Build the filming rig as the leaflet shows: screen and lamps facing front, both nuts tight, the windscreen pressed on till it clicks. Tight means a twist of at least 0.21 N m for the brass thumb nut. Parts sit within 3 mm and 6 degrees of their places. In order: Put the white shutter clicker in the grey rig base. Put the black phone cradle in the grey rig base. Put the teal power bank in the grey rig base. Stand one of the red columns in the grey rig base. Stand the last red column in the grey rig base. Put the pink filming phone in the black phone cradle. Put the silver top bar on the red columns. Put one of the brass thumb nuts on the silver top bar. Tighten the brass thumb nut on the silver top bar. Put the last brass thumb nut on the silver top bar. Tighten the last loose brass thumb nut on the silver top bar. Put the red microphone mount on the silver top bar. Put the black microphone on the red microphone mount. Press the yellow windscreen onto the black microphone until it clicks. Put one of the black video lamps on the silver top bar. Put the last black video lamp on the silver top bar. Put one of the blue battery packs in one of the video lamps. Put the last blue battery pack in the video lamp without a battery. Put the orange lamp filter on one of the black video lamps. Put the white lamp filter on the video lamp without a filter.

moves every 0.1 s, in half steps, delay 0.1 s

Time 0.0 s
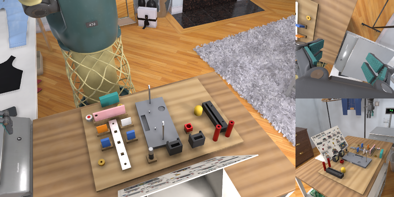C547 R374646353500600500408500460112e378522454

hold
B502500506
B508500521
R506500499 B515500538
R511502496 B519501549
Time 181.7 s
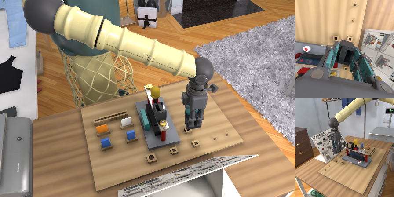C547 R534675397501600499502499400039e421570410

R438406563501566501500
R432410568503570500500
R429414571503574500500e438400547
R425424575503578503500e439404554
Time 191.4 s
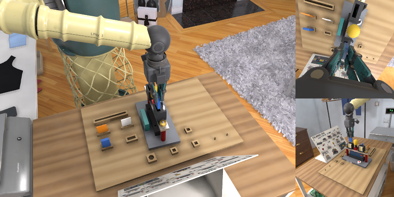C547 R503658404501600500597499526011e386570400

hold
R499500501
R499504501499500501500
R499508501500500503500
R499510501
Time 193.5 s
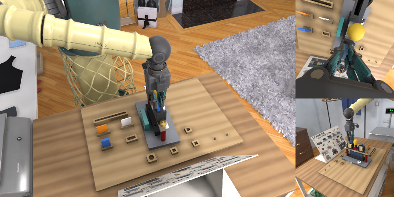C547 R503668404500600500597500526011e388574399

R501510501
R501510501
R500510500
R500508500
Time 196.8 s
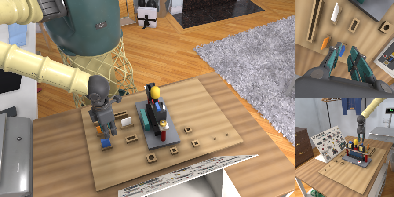C547 R450695389501600500539500408028e346577399

R479526495499516501500
hold
hold
hold
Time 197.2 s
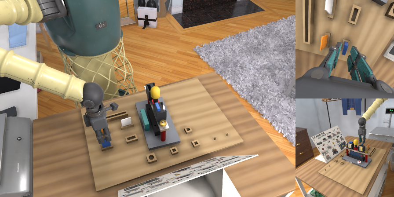C547 R448698388501600500532500405028e345578399

hold
R500516500
R499530499501500501500
R499532499
R500522500
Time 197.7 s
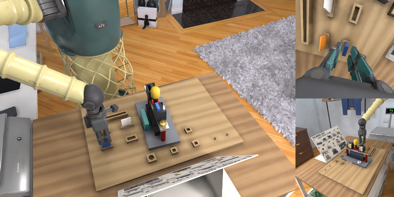C547 R447702387500600500532500405028e347579398

R500512503
R501504501499500499472
R501500501
R501498501500500500500
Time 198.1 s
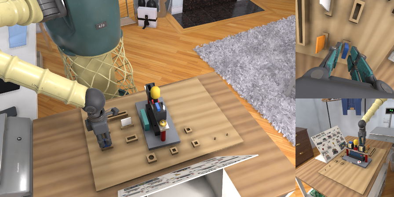C547 R447705388500600500532500405023e348580397

hold
R500496500
R500486500e491500502
R501472501e486494505
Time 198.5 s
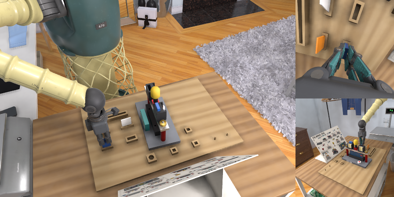C547 R447704388500600500532500405011e348580397

R501456501e484484509
R504446504500496500500e488480511
R520442520500484500500e501474510
R538438536500468500500e518472508
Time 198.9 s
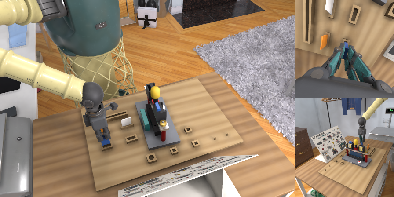C547 R448695388501600500535500406011e344576400

R556432551499450501500e535468506
R568428565501440501500e545468505
R575428572501434501500e555468505
R577428571500432500500e555472505
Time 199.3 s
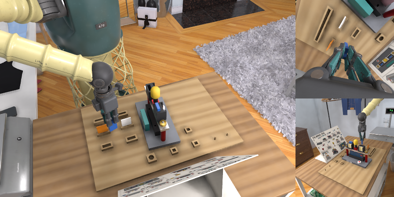C547 R459682398500600500563500422011e351570401

R578432573501432499500e558474505
R578434575501430499500e563478505
R581438576501428499500e568480507
R581442576500428500500e573484507
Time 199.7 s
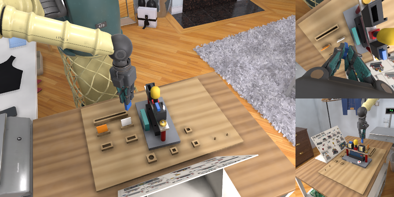C547 R475667414500600500593500463011e364564402

R578452573500432500500e575490506
R571466568501438499500e571496504
R550492550501454499500e552506502
R530510527501474499500
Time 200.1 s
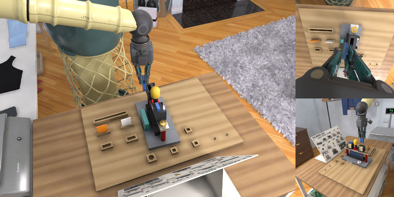C547 R493656431500600500598500518011e383562404

R511512509501490499500
hold
hold
hold
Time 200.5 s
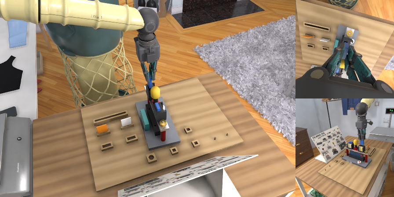C547 R495658433501600501597499525011e384563403

hold
R500504500
R500508500499500501500
R500512500
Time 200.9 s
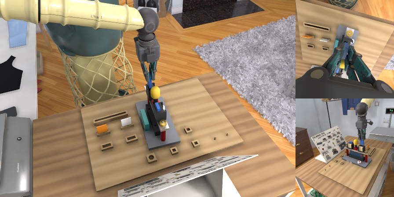C547 R495658433501600501597499525011e384563403

R500512500
R500510500
R500506500
R501506501
